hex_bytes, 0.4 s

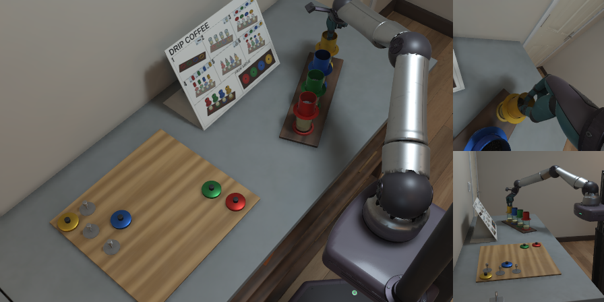R 358 1161 1372, 0 100 0, 15 0 99, 2, tips 16 34 124, 16 57 125, 7 45 63, -10 43 56, -22 42 51. Base. Camera 2180, 0 80 60, 100 0 0

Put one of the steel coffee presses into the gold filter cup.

8068017BA800800800EBA7EC73882C7DB8BB837800800800800800800800800800800800800
